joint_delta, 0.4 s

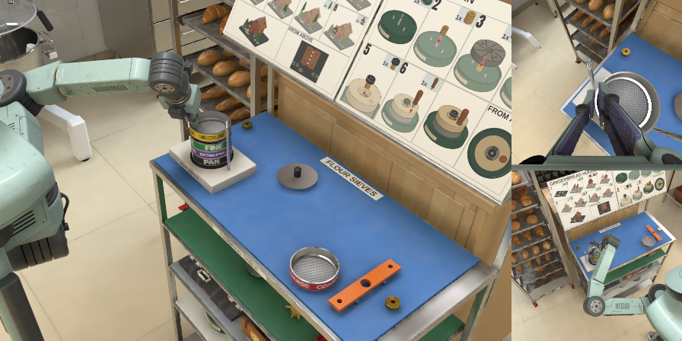R joints -65 105 67 121 100 99 -82, 720 73 150, 50 28 -82, 46 -89 -2, 5. Torso joints 572. Camera -110 -838 962, 59 50 -63, 65 -76 0

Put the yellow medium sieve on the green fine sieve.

R498494508508507494495495
